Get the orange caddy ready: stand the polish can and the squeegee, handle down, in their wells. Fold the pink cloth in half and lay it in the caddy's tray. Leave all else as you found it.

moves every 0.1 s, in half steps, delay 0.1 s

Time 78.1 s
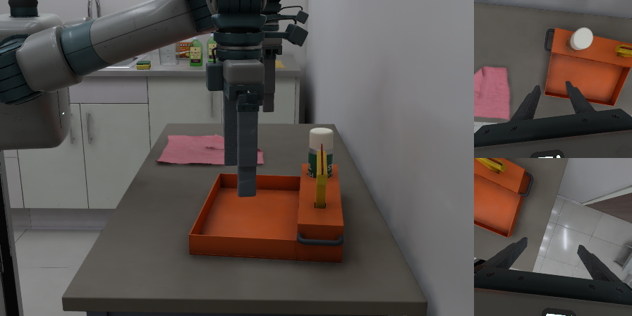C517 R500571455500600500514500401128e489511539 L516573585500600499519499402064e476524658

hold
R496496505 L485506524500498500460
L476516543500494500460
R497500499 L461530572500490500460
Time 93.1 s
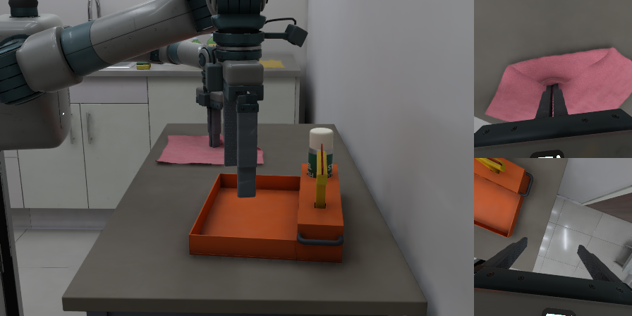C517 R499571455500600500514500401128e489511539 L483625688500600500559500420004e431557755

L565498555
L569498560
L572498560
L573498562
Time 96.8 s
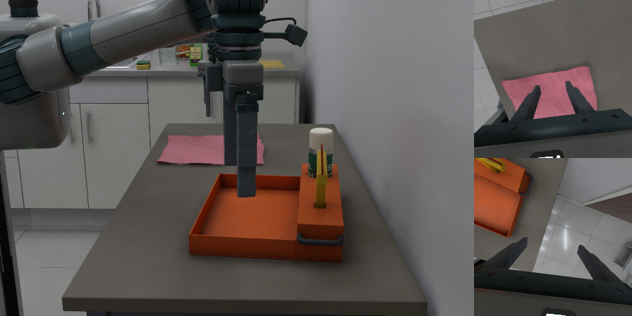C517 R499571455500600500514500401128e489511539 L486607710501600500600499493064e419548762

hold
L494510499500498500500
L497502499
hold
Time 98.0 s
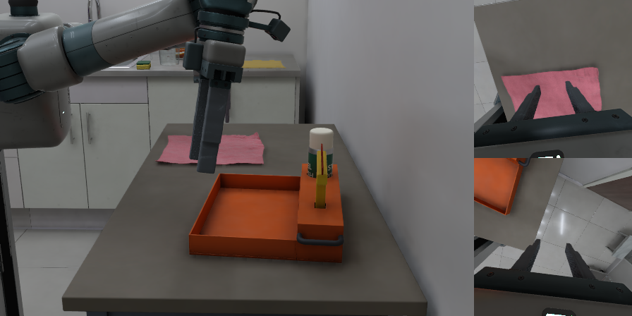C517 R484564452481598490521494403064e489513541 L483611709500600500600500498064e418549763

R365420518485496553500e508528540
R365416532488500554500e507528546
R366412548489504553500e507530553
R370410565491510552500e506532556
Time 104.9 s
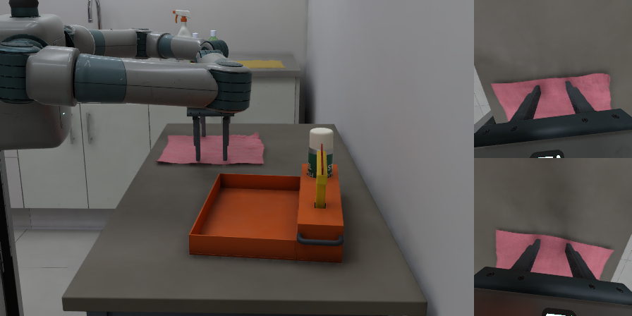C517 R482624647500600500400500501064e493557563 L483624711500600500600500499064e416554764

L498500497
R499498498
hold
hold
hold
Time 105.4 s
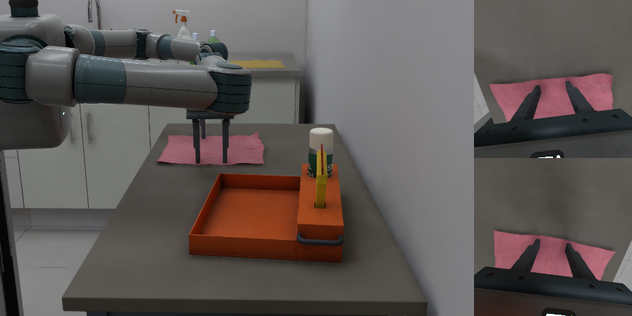C517 R482625647500600500400500501064e493557562 L482625711500600500600500499064e416555764

R499500498 L499498498
R499502498 L499500498
R499504498 L499502498
R499506498 L499504498
R499506498 L499506498
R499508498 L499506498
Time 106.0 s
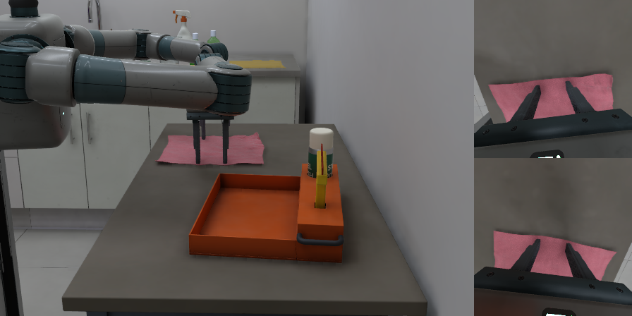C517 R482626647500600500400500501064e493558562 L483626711500600500600500499064e416555763

R498508497500500500490 L499506498500500500490
R498506497500500500490 L497506499500500500490
R499506496500500500490 L498504501500500500490
R501504494500500500490 L499504503500500500490
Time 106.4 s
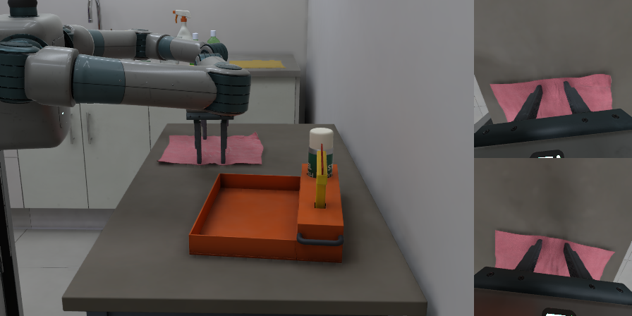C517 R482626647500600500400500501047e493558562 L482626711500600500600500499049e416555763

R500504493500500500490 L499504503500500500490
R500504493500500500490 L499504503500498500490
R500506493500500500490 L498504504500498500490
R499506491499500498490 L499504506500500500490
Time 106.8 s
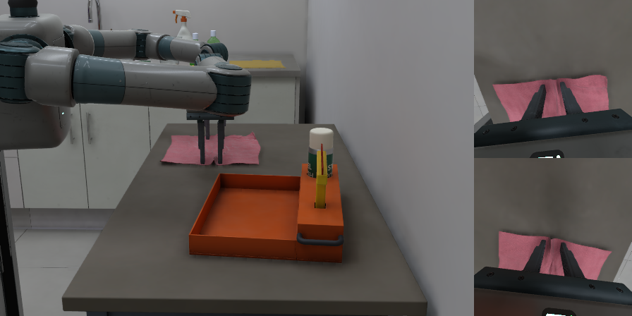C517 R482626646500600501400500501029e493558562 L483626711500600500600500499031e416555763

R499504491499500498490 L499502506500500500490
R499504491499500498490 L499504506500500500490
R499504491500500500490 L499504506500500500490
R499506491498500501491 L498504504500500500491
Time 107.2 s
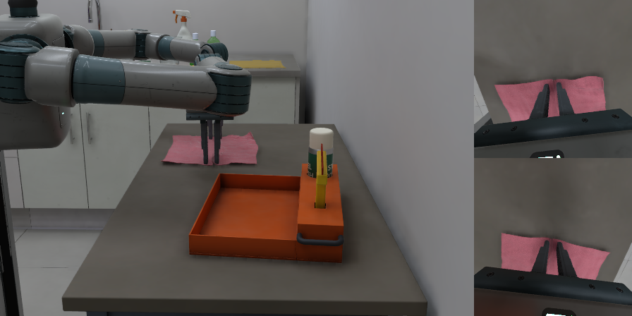C517 R482626646500600501400500501012e493558561 L483626712500600500600500499013e416555764

R499506491498500501494 L496504505501500502493
R499506491498500501494 L495504503501498502495
hold
hold
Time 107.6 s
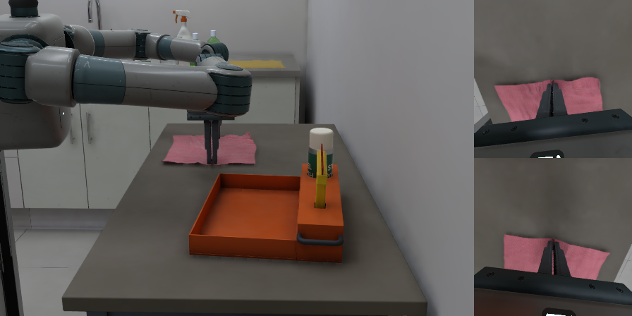C517 R482626645500600501400500501004e493558561 L483626712500600499600500499003e415555764

hold
L495504503503500501500
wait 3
R497482492497502499500 L497478499
R499454491 L499452498
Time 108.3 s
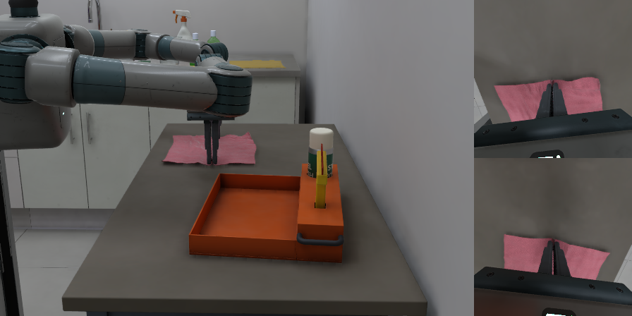C517 R482626645500600501400500501004e493558560 L483626712501600500600499499003e415555764

R503414491 L506412494
R507382488 L509382489
R510364486497500499500 L512364485
R510356486497502499500 L513356484
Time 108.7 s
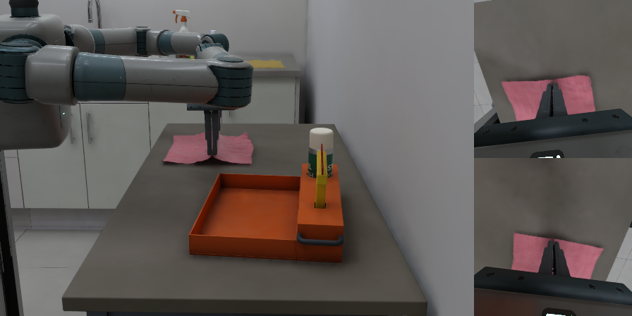C517 R483616645501600501400501502003e494552560 L484616711500600500600500499003e416552764

R513356484e498438501 L517354482502502499500e537438483
R518360481497502499500e494394492 L525356476e543436474
R533370466498502497500e491384475 L539368462501504497500
R550382450497504495500e490384456 L558382447501504497500e575432450
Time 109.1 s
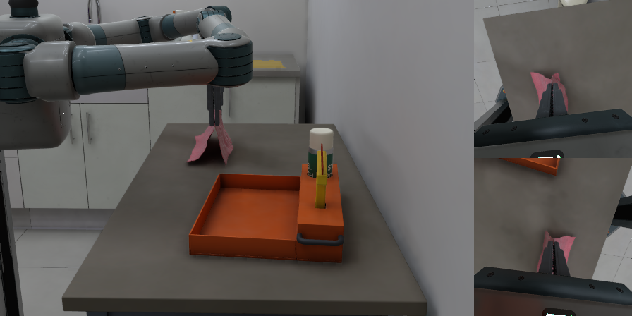C517 R485595643501600500400501502003e494540560 L486595709501600500600499498003e421543761

R570408432498506494500 L579408428501506494500e588432437
R583434418498506494500 L599434415501506494500e597444426
R595460408500506493500 L610462405500506493500e604458414
R599474403499506491500 L616478401500506493500
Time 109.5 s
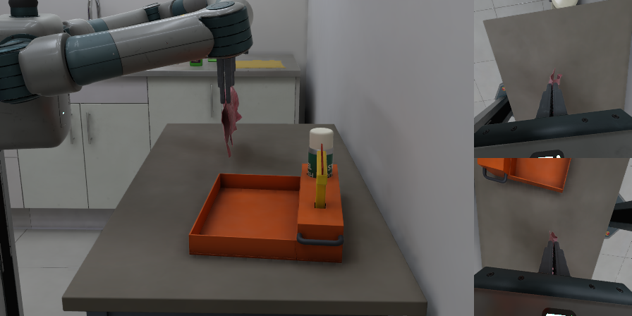C517 R494579635503600499400503505003e493525551 L497579700503600500600497496003e433533753

R601484399499508491500 L618488400501508490500
R601488399499508491500 L620490398501508490500
R600490397499508491500 L617492398499508488500
R598490394499508491500 L616492393499508488500
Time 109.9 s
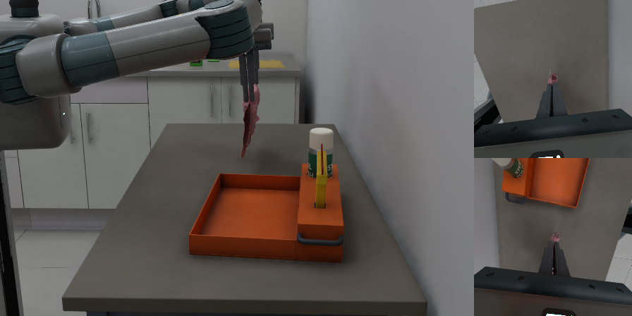C517 R510576620507600498401507508003e492524539 L515577685506600500600494492003e448529739

R590492387499506491500 L608494387499506488500
R579492377499506491500 L595494376499506491500e574494381
R563494367499506491500 L574496366499504491500e567492381
R544494357 L553498356499504491500e559492383
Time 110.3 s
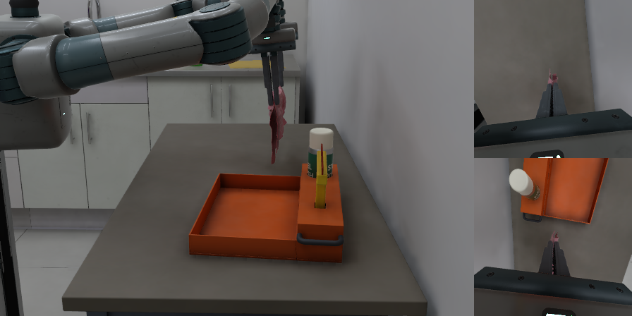C517 R524575604511599498401512512003e490525526 L532576669510599499599490489003e461528722

R521496351498502494500 L530500350e548496391
R504498348498502494500 L510502346500502493500e541496396
R492500347 L496502346
R484500347498500497500 L486502346498500494500
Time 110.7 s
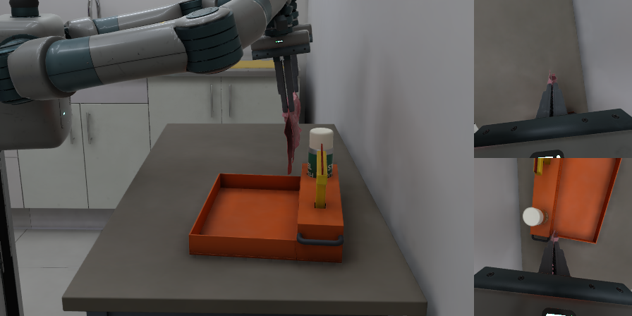C517 R530575581515599497402515514003e485526508 L539576646513599499598486487003e469527705

R482500346498500497500 L484502347498500494500
R480500347498500497500 L482504346
R480500347e423516388 L481504349499500496500e522498385
R480500347498500497500 L480504347499500496500e517496378
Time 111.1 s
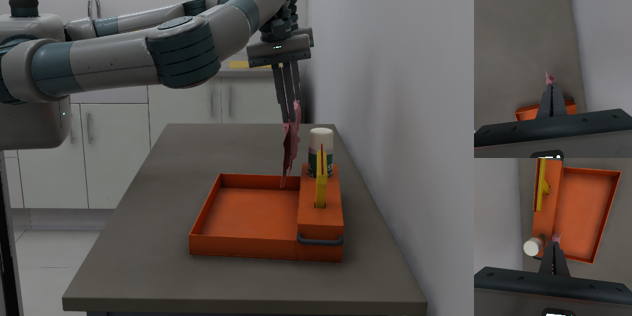C517 R528575558517598497402517514003e475529489 L537577623516599498598484487003e474526689

R480500347 L481504349e511496375
R478500349498500497500 L481502349499500496500e506498369
R481500352 L481502352e501502365
R482500358 L482502358499500496500e495502366
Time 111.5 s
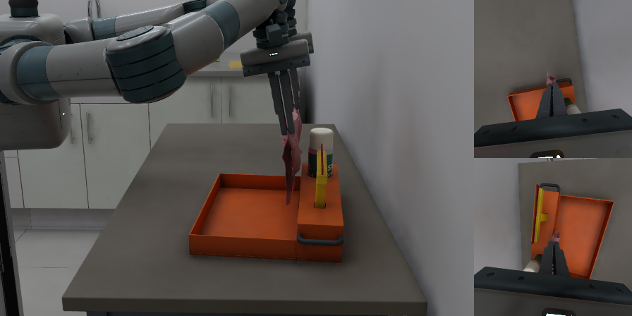C517 R525576534519598496403519513003e462531472 L535577599518598499598482487003e476525670

R485500380499500498500 L485502380e489502387
R487500408 L487502408498500497500
R489498445 L489500445
R494498473499502498500 L494500473
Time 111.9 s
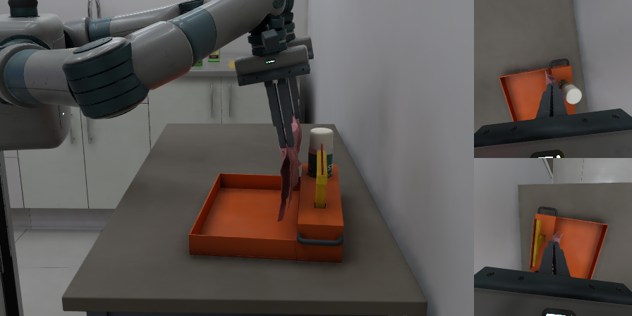C517 R523576514520598496403520513003e450534462 L533578579519598499597481487003e475525652

hold
hold
R497496499499500498500
hold
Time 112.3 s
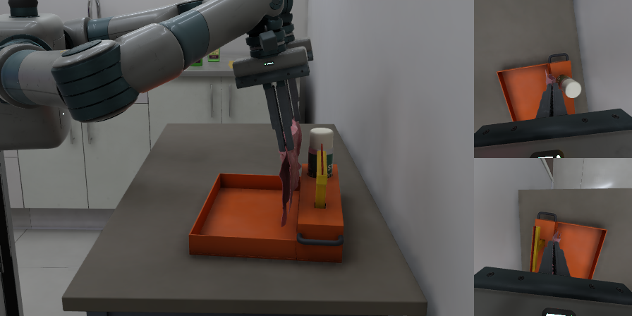C517 R522576511520598496403521514003e448535460 L532578576520598498597480487003e475525649

hold
hold
hold
R498498504 L496498505
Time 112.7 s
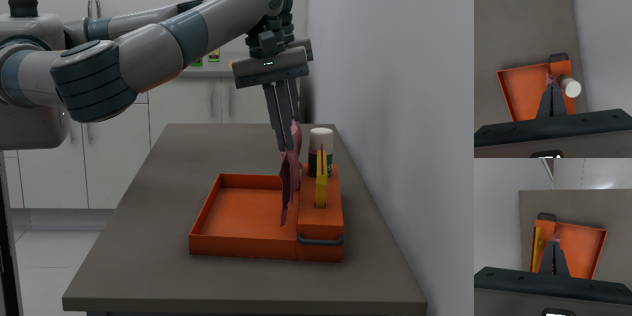C517 R522576510521598496403521514003e447535460 L532578575520598498597480487003e475525649

R497496507 L496498508
hold
hold
hold
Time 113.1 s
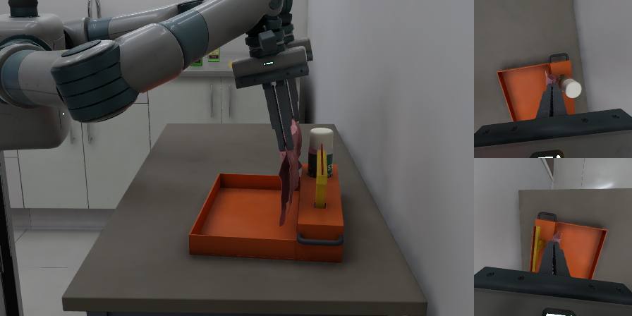C517 R522576511521598496403521514003e448535460 L532578576520598498597480487003e475525650

hold
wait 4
R499520503 L498516501501502497500
R501546502502500499500 L498536501
R502570503 L497558499499502496500
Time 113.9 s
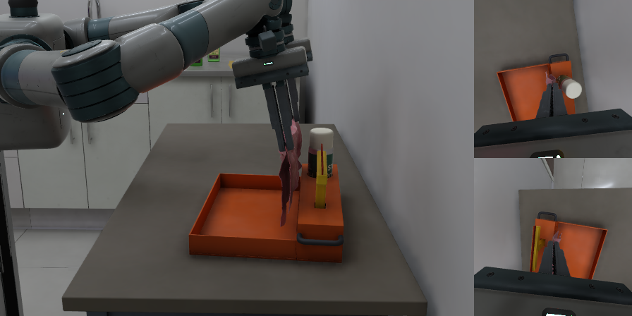C517 R522577511521598496403521514003e448535460 L532579576520598498597480487003e475525650

R502584503503498498500 L496570501
R487586506 L482574502498500497500
R468584507 L466576506e509540528
R448578508 L447572507e508536533
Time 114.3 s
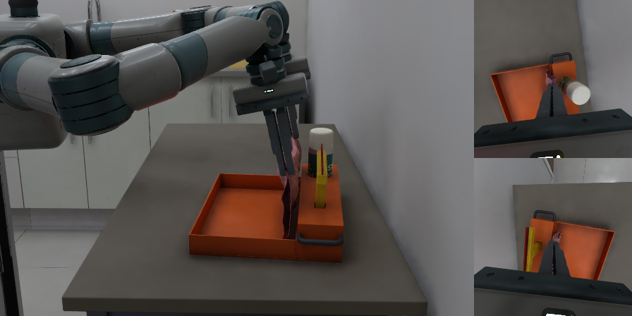C517 R522590511521598497403521513003e446539458 L531590576522598497597478486003e476531652

R435572510500500500500 L435570510500500500500e508540533
R427570513501500502500 L426568511499500503500e506540534
R424568512e461516478 L424570512
R424570512 L424572512501500504500
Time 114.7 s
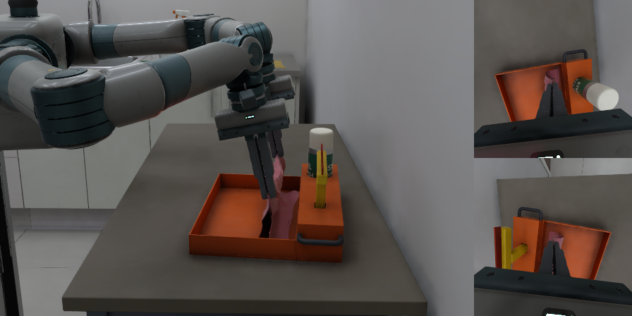C517 R513601513521598497403522513003e441543455 L522601577522598497597478486003e477537658

R423568511501500504500 L424570512
R423568511 L421570512
R423568511 L424568512501500504500
R426562511 L426562511
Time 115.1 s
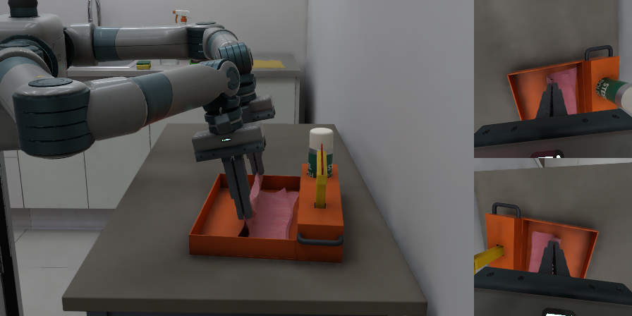C517 R502612514520598497403520513003e435546452 L511612579521598497597479486003e478542663

R430554511502500503500 L430554511501500504500
R439542509501500504500 L437544511501500504500
R448532508 L446534509
R462520508501500504500 L464522507
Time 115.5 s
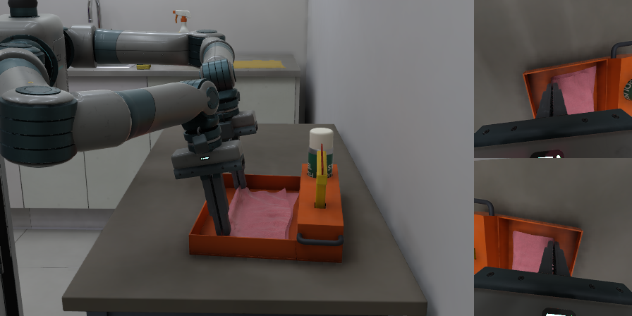C517 R492621516519598498403519513003e430548449 L501621580519598498597481486003e478548666

L479512504
R489504502
hold
hold
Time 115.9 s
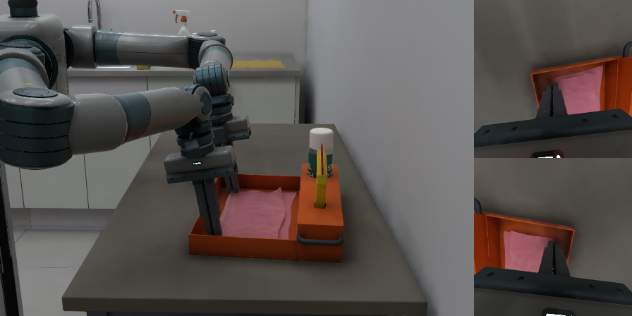C517 R488623516517599498402517513003e428549449 L498623581518598498597482486003e478550667

hold
hold
hold
hold
L497498499
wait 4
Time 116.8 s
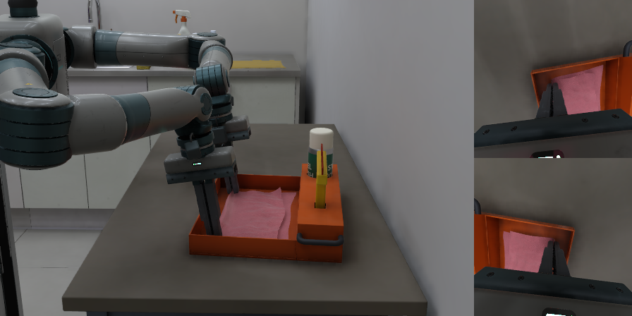C517 R488623516517599498402517513003e428549449 L497623580518598498597482486003e478550666

R498496501500500500513 L498496501500500500513
R498492501 L498492501
R498476501 L498476501499500503500
R497456502 L498456501
R498426501499500503500 L499426503499500506500
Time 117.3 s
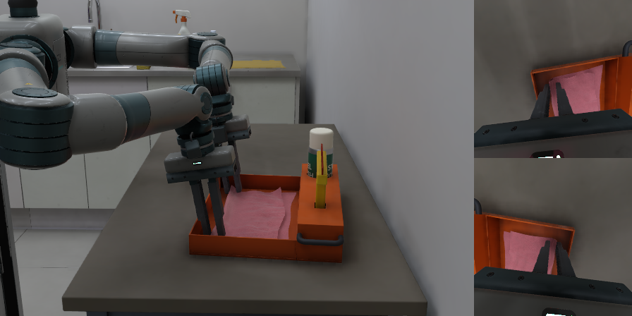C517 R488622516517599498402517514016e428549449 L497622580518598498597482486016e478550666

R501400502501500504500 L501402502500500507500
R506380501501500509500 L506382501501500509500
R510372501501500512540e529466514 L510374501502500513540
R511372502500500514540e537464516 L512374499502500513540
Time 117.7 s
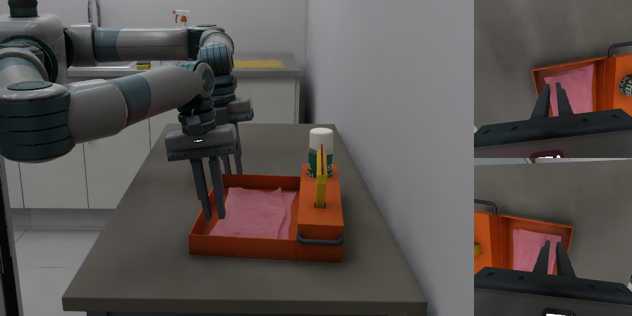C517 R489610516515599498402515514016e429546449 L498610580514599498598486486016e478543666

R513378501500500514540e543462522 L513380498502500513540
R510398501501500512516 L510398501502500511514
R507422500501500509500 L507420500501500509500
R503450501 L503452501
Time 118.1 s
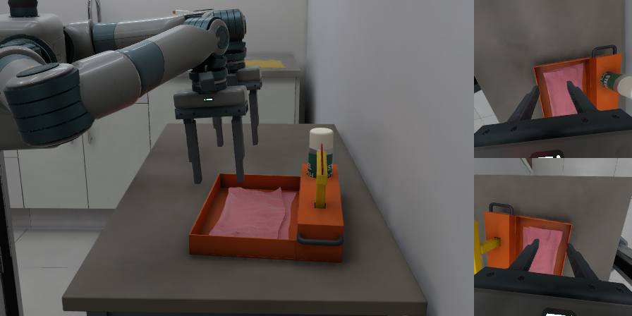C517 R491591516508600499401508514070e434541452 L500591580507600499599492486070e477533664

hold
L499490503
hold
hold
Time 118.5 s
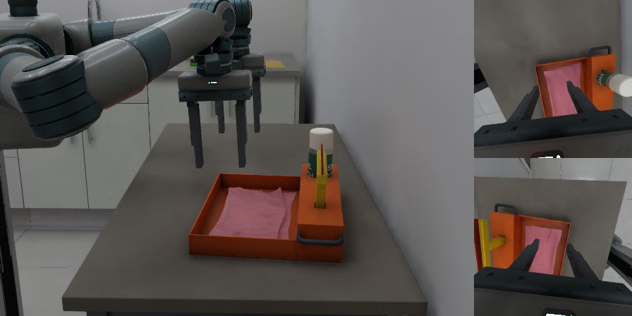C517 R492586516506600500401506514070e436539453 L501586580505600499599495486070e477530662

hold
hold
hold
hold
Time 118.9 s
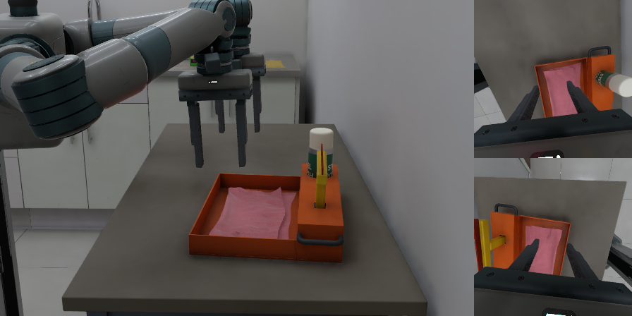C517 R492585516506600499401506514070e436539453 L501586580505600499599495486070e477530662

hold
hold
hold
hold
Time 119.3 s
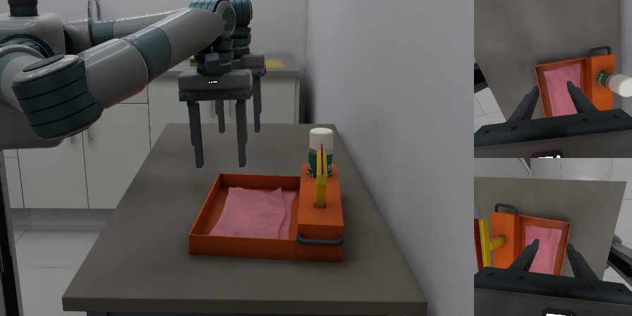C517 R492585516506600499401506514070e436539453 L501586580505600499599495486070e477530662

done
